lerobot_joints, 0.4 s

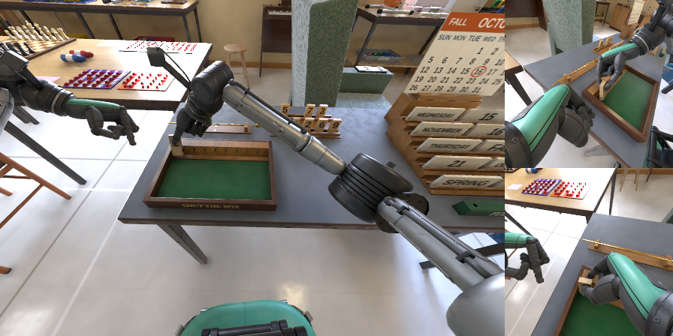R joints 80 6 -57 82 50 -75 79, 590 162 75, -25 61 -76, 95 -1 -32, 0, tips 15 36 124, 16 58 126, 7 45 63, -10 42 56, -22 42 51. L joints 68 42 -21 66 97 -102 -10, 573 272 84, -53 -48 -70, -75 65 13, 0, tips 21 -44 81, 18 -48 125, 6 -43 74, -10 -40 66, -22 -39 60. Torso joints 115. Base. Head -5 33. Camera 220 -8 387, 63 -7 -77, -8 -100 3
{"right_j1.pos": 80.1, "right_j2.pos": 6.0, "right_j3.pos": -57.1, "right_j4.pos": 82.0, "right_j5.pos": 50.1, "right_j6.pos": -74.8, "right_j7.pos": 79.5, "right_grip.pos": 0, "right_thumb_x.pos": 14.9, "right_thumb_y.pos": 35.8, "right_thumb_z.pos": 124.0, "right_index_x.pos": 16.0, "right_index_y.pos": 57.9, "right_index_z.pos": 125.5, "right_middle_x.pos": 6.6, "right_middle_y.pos": 44.6, "right_middle_z.pos": 62.8, "right_ring_x.pos": -10.1, "right_ring_y.pos": 41.8, "right_ring_z.pos": 56.5, "right_little_x.pos": -21.8, "right_little_y.pos": 41.9, "right_little_z.pos": 51.3, "left_j1.pos": 67.7, "left_j2.pos": 41.9, "left_j3.pos": -20.5, "left_j4.pos": 65.7, "left_j5.pos": 96.8, "left_j6.pos": -101.6, "left_j7.pos": -10.1, "left_grip.pos": 0, "left_thumb_x.pos": 21.0, "left_thumb_y.pos": -44.0, "left_thumb_z.pos": 80.5, "left_index_x.pos": 17.5, "left_index_y.pos": -48.1, "left_index_z.pos": 124.7, "left_middle_x.pos": 6.2, "left_middle_y.pos": -43.2, "left_middle_z.pos": 74.3, "left_ring_x.pos": -9.6, "left_ring_y.pos": -40.3, "left_ring_z.pos": 66.1, "left_little_x.pos": -22.0, "left_little_y.pos": -38.5, "left_little_z.pos": 59.8, "t1.pos": 115.1, "forward.pos": 0.0, "left.pos": 0.0, "turn_left.pos": 0.0, "pan.pos": -4.9, "tilt.pos": 32.9}

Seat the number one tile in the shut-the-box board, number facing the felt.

{"right_j1.pos": 79.6, "right_j2.pos": 5.7, "right_j3.pos": -58.0, "right_j4.pos": 82.3, "right_j5.pos": 47.8, "right_j6.pos": -73.7, "right_j7.pos": 80.7, "right_grip.pos": 0, "right_thumb_x.pos": 15.9, "right_thumb_y.pos": 46.0, "right_thumb_z.pos": 120.9, "right_index_x.pos": 17.7, "right_index_y.pos": 47.2, "right_index_z.pos": 122.0, "right_middle_x.pos": 6.6, "right_middle_y.pos": 45.0, "right_middle_z.pos": 62.6, "right_ring_x.pos": -10.4, "right_ring_y.pos": 41.5, "right_ring_z.pos": 56.8, "right_little_x.pos": -21.4, "right_little_y.pos": 41.7, "right_little_z.pos": 51.2, "left_j1.pos": 67.7, "left_j2.pos": 41.9, "left_j3.pos": -20.5, "left_j4.pos": 65.7, "left_j5.pos": 96.8, "left_j6.pos": -101.6, "left_j7.pos": -10.1, "left_grip.pos": 0, "left_thumb_x.pos": 21.4, "left_thumb_y.pos": -44.3, "left_thumb_z.pos": 80.6, "left_index_x.pos": 17.1, "left_index_y.pos": -48.1, "left_index_z.pos": 124.2, "left_middle_x.pos": 6.2, "left_middle_y.pos": -43.2, "left_middle_z.pos": 74.2, "left_ring_x.pos": -9.6, "left_ring_y.pos": -40.4, "left_ring_z.pos": 66.0, "left_little_x.pos": -22.0, "left_little_y.pos": -38.6, "left_little_z.pos": 59.7, "t1.pos": 115.1, "forward.pos": 0.0, "left.pos": 0.0, "turn_left.pos": 0.0, "pan.pos": -4.9, "tilt.pos": 32.9}
